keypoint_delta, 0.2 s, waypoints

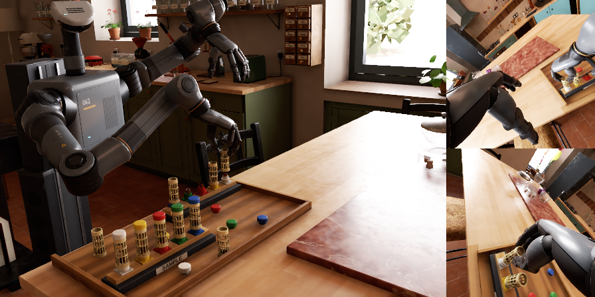R -17 406 1277, 1 100 4, 100 -2 5, 18, tips 16 30 124, 25 66 124, 6 64 125, -14 43 57. L -3 215 1461, 0 100 0, -80 0 60, 96, tips 17 13 122, 29 -106 123, 6 -107 125, -18 -107 121. Camera 549, -1 30 95, 100 4 0

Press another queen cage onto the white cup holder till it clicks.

R500500500515499501485500500t501506499i500496499m500496498r500500501 L500500499499499501500500502
